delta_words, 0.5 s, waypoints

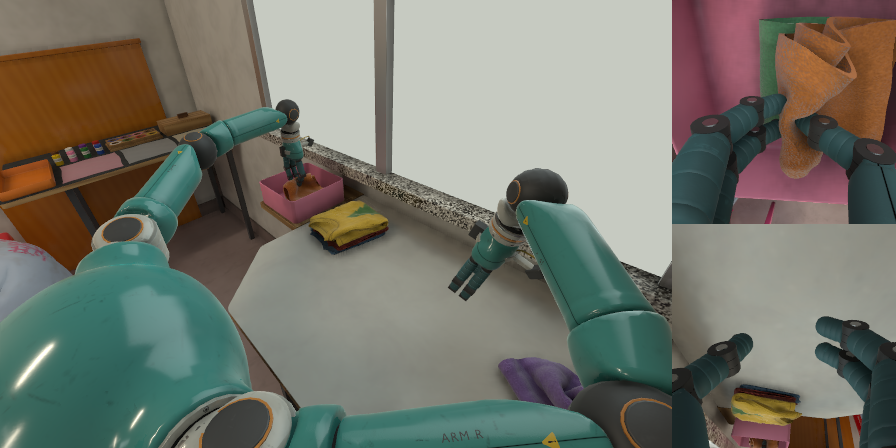R 222 470 478, -16 94 29, -70 10 -71, 49, tips 0 -33 145, 12 32 146, -12 33 146. L -176 510 1038, -4 100 6, 60 7 -80, 5, tips 0 17 146, 12 -6 147, -12 -5 148. Base. Camera 598, -4 56 83, 100 8 0

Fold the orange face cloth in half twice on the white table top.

R right 0 open 1i500500500m500500500 L left 5 down 10 away 5 tipaway 2 ccw 1 tipleft 1 close 5t500485494i500511494m500512494 B500500500
